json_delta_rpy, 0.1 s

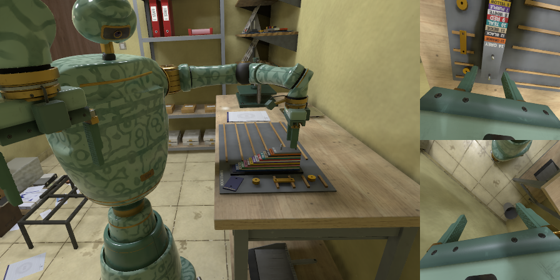R 386 -334 283, 0 0 -100, 0 100 0, 110. L 543 313 121, -1 1 -100, -47 88 1, 54. Base. Camera 753 -461 463, -53 75 -40, 82 56 -5

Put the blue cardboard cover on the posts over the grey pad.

{"left": {"position": {"x": -3.3, "y": -4.7, "z": 3.1}, "rotation": {"roll": -0.4, "pitch": 0.0, "yaw": -10.4}}}
